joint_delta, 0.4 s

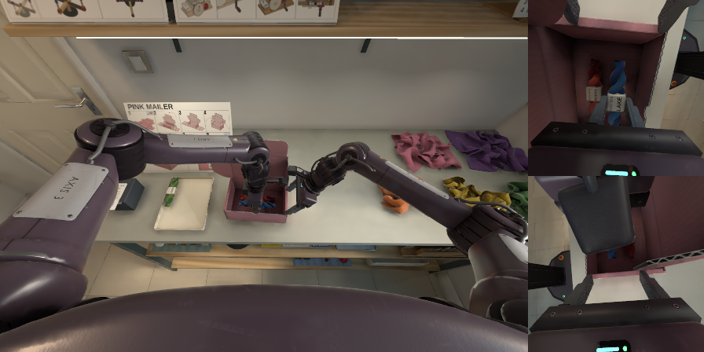R joints 45 44 -61 96 -67 -11 40, 458 -95 940, 4 46 -89, 100 -8 0, 84. L joints 81 12 -110 81 -68 -5 64, 461 25 912, 0 1 -100, -100 8 0, 31. Torso joints 859. Base. Head 0 54. Camera 125 -3 1560, 58 0 -81, 0 -100 0

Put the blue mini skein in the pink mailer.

R496495492490508487493499 L462483482450535488471511 B500500500
